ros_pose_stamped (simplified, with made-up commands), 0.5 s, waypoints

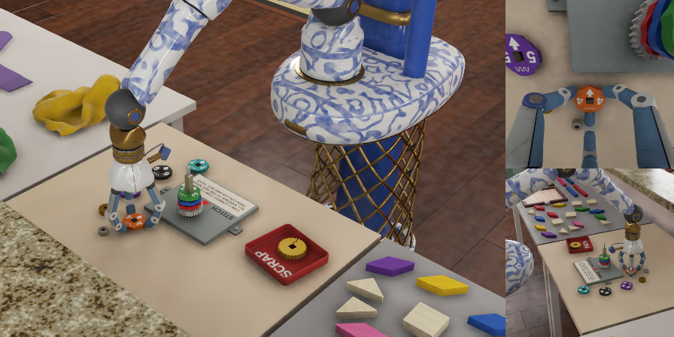R 616 -56 15, 1 0 -100, 49 87 1, 44, tips 0 -30 147, 26 15 146, -26 15 146. Base. Camera 1387 925 980, -62 -54 -56, -66 75 2
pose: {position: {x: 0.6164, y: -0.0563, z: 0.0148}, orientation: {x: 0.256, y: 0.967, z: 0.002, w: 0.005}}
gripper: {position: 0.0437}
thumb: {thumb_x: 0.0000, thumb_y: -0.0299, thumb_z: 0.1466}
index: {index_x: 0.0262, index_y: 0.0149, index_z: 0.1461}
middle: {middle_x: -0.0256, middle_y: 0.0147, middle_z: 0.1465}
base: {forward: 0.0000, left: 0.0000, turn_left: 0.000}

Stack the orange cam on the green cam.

pose: {position: {x: 0.6123, y: -0.0534, z: 0.0640}, orientation: {x: 0.256, y: 0.967, z: 0.002, w: 0.005}}
gripper: {position: 0.0268}
thumb: {thumb_x: 0.0000, thumb_y: -0.0139, thumb_z: 0.1396}
index: {index_x: 0.0070, index_y: 0.0044, index_z: 0.1377}
middle: {middle_x: -0.0046, middle_y: 0.0026, middle_z: 0.1364}
base: {forward: -0.0001, left: 0.0000, turn_left: 0.000}
